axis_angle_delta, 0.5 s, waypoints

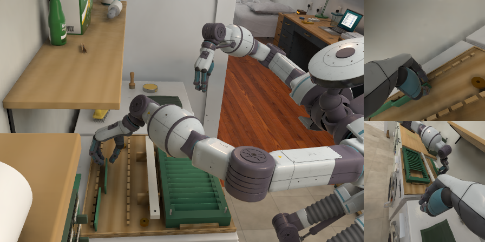R 551 -401 189, 0 0 -100, 58 82 0, 0, tips 22 51 153, 33 64 154, 9 63 154. L 954 -48 55, 9 1 -100, -100 0 -9, 16, tips 21 -40 153, 30 -76 154, 5 -76 155. Base. Camera 873 1059 825, -14 -87 -48, -99 12 7

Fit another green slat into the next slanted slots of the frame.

right position: 0.0 0.0 0.0; gripper: 0.0; thumb: 0.0 0.1 -0.1; index: 0.0 -0.1 0.0; middle: 0.0 -0.1 0.0
left position: -0.1 4.2 2.1; rotation: -0.03 -0.22 0.97 0.7; gripper: 1.7; thumb: 0.0 0.0 0.0; index: 0.0 -0.1 0.0; middle: 0.0 0.0 0.0
base: 0.0 0.0 0.0
